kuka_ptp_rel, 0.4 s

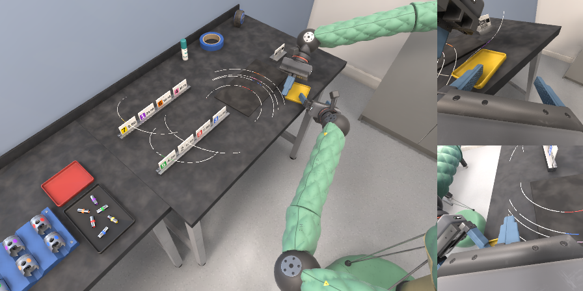R joints 78 102 -95 107 144 -58 92, 538 -623 48, 30 74 -60, 92 -38 0, 0. L joints 60 -19 -96 89 12 -39 -145, 412 -647 -2, 20 -91 -36, -95 -8 -32, 110. Torso joints 562. Camera 675 193 826, 9 -56 -82, -99 -14 -1

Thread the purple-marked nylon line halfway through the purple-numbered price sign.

R: PTP_REL {A1 0.11, A2 0.04, A3 0.09, A4 0.04, A5 0.68, A6 -0.09, A7 -0.16}
R: GRIP(0.4)
L: PTP_REL {A1 -0.08, A2 0.04, A3 -0.04, A4 0.04, A5 -0.14, A6 0.01, A7 0.05}
